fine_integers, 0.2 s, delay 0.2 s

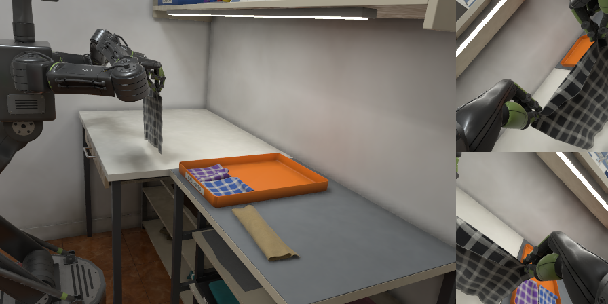R 444 -120 1089, 38 -1 -92, 92 5 38, 0, tips 15 38 126, 25 48 125, 3 47 125, -10 43 56, -22 42 51. L 447 102 1090, 38 0 -93, -87 34 -36, 0, tips 15 -41 125, 26 -49 125, 4 -50 126, -11 -43 56, -22 -42 51. Base. Camera 68 -1512 1318, 42 86 -30, 91 -42 7
44410,-11995,108916,19498,20445,3815,0,1482,3843,12555,2481,4764,12482,323,4680,12545,-974,4274,5562,-2195,4160,5063,44653,10216,108959,-16122,22954,-3131,0,1490,-4105,12455,2593,-4854,12515,439,-4957,12551,-1054,-4316,5573,-2208,-4208,5090,0,0,0

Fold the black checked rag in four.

46188,-12116,105891,19494,20478,3767,0,1695,6346,11597,2097,3892,12120,522,3681,11966,-982,4292,5535,-2164,4160,5065,46567,10214,106632,-16126,22971,-3092,50,1725,-6159,11603,2010,-3857,12097,494,-3962,12025,-1075,-4350,5552,-2167,-4203,5087,-7,-11,2
